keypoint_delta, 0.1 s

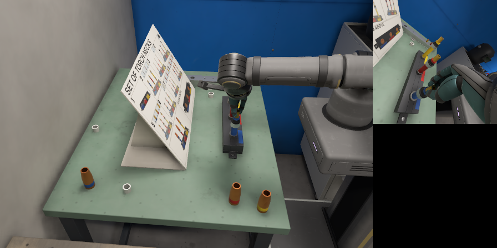R 143 496 646, 0 100 0, 50 0 87, 7, tips 14 28 104, 20 47 105, 5 49 105. Base. Camera 627, 0 64 77, 100 0 0

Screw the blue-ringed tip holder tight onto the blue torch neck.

R502499500515500490482501506t499498500i500500500m500502500 B500500500
